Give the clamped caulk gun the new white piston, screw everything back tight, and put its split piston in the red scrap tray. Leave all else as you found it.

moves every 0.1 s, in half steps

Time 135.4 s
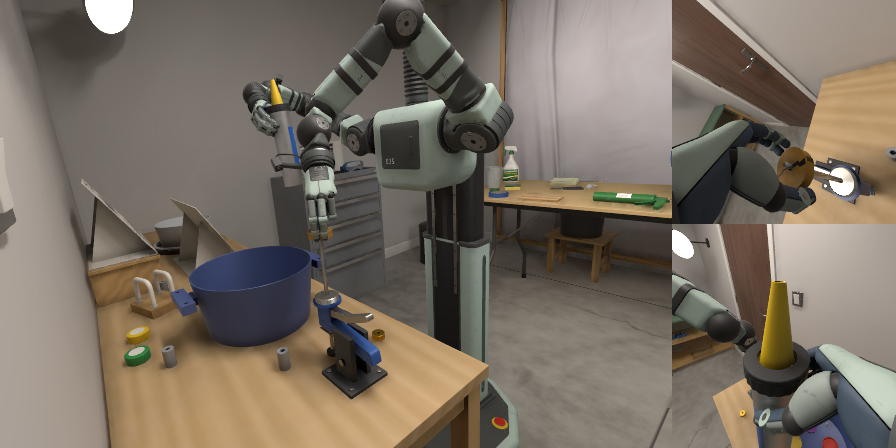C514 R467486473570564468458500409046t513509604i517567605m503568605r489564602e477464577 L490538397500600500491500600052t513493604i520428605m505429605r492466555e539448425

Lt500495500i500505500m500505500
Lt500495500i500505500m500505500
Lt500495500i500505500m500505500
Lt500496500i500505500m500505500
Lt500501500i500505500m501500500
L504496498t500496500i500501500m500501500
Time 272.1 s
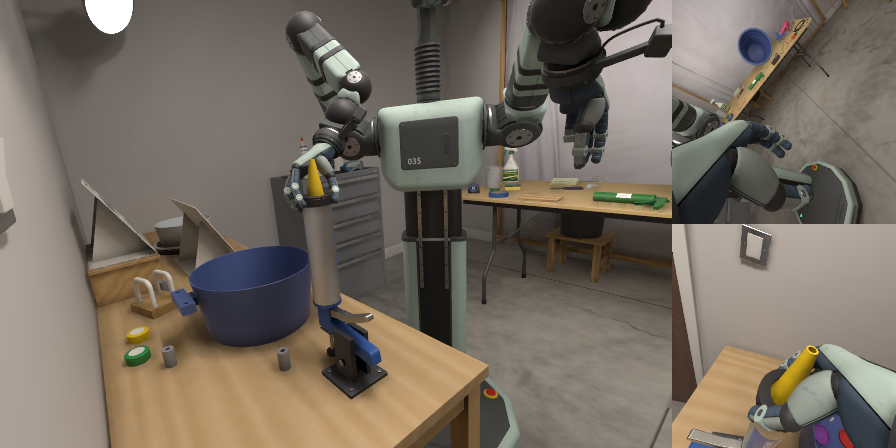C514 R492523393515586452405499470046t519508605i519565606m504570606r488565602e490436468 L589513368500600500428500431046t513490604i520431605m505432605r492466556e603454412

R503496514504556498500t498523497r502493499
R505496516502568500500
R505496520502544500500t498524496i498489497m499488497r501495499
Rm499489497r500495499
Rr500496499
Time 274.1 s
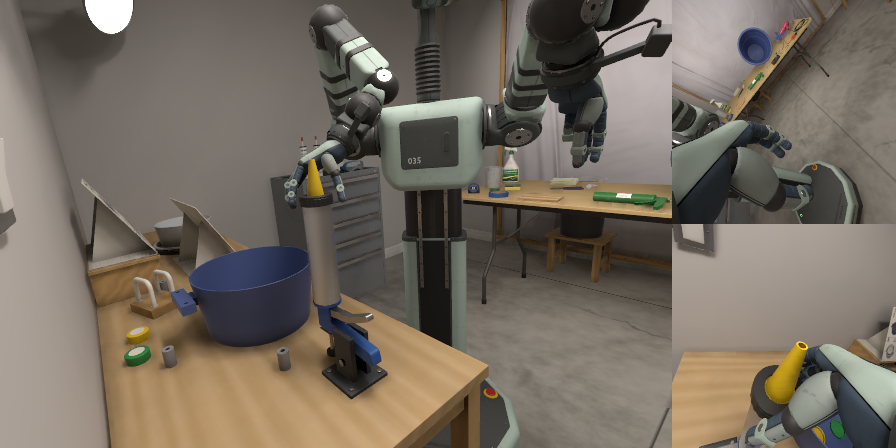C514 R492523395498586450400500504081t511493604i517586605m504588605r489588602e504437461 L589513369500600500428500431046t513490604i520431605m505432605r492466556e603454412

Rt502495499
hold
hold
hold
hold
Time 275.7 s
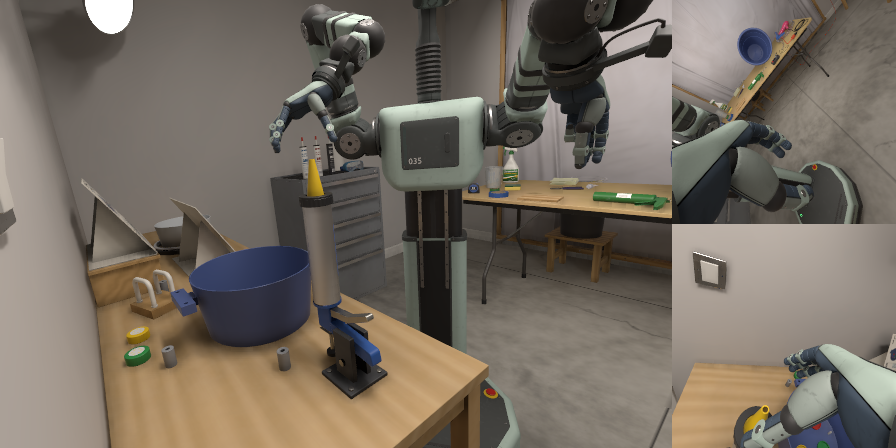C514 R488496397505588452401499489081t513489603i517589604m504589605r489590602e498430479 L590513368500600500428500431046t513490604i520431605m505432605r492466556e603454412

R446474529506430504500e334550574
R440482532508424504500e330580574
R440486532508424506500e350604567
R442486531506426506500e377616555
R444484529508424506500e408610541
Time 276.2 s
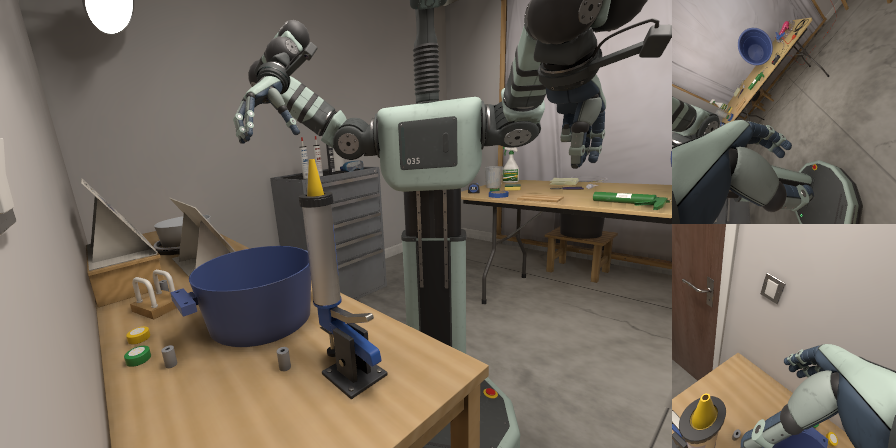C514 R473491406528591471431498428081t513489603i517589604m504589605r489590602e458451498 L589513368500600500428500431046t513490604i520431605m505432605r492466556e603454412

R444484531508422506500e439588528
R453486527506434506500e469550514
R477492515502462504500
hold
hold
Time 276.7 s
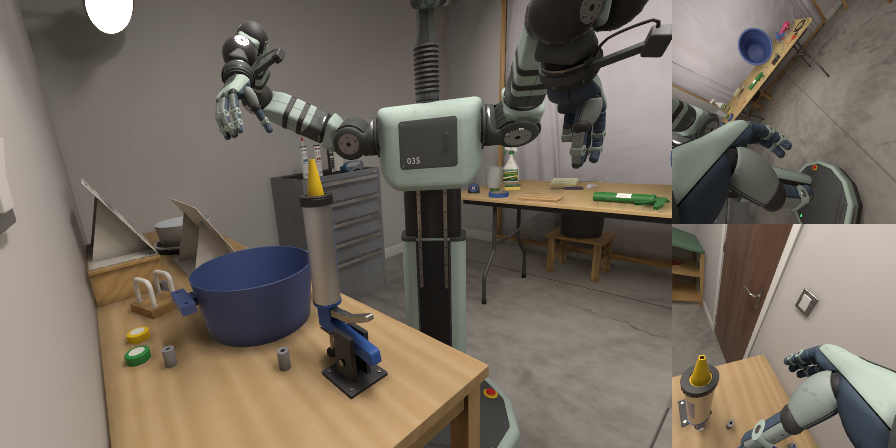C514 R464489410534593486463500407081t513489603i517589604m504589605r489590602e449464503 L589513368500600500428500431046t513490604i520431605m505432605r492466556e603454412

hold
R502498504
hold
hold
hold
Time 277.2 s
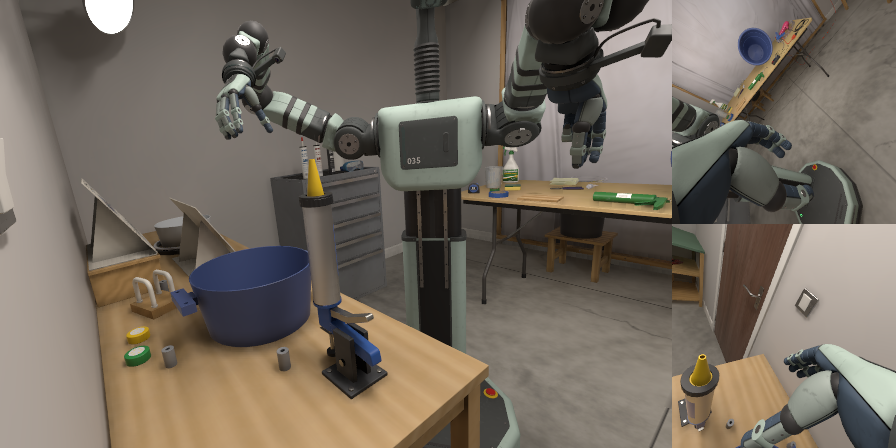C514 R464489411534593486462500407081t513489603i517589604m504589605r489590602e449464503 L589513368500600500428500431046t513490604i520431605m505432605r492466556e603454412

hold
hold
hold
hold
hold
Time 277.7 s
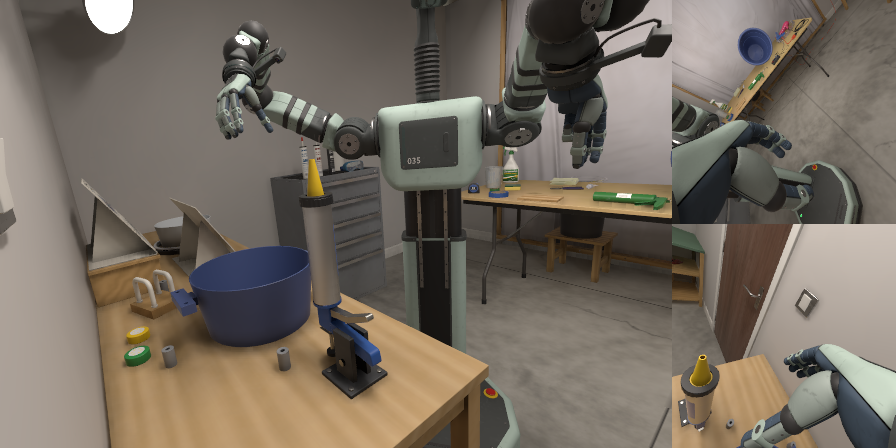C514 R464489411534593486462500407081t513489603i517589604m504589605r489590602e449464503 L589513368500600500428500431046t513490604i520431605m505432605r492466556e603454412

hold
hold
hold
hold
hold
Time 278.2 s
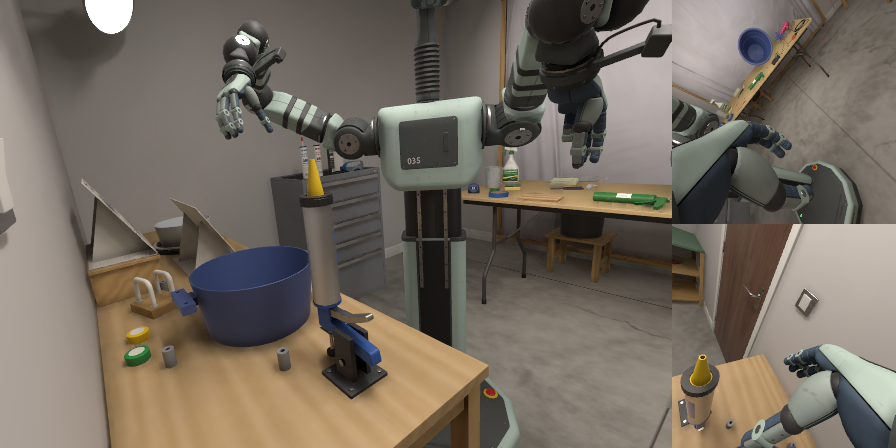C514 R464489411534593486462500407081t513489603i517589604m504589605r489590602e449464503 L589513368500600500428500431046t513490604i520431605m505432605r492466556e603454412

done
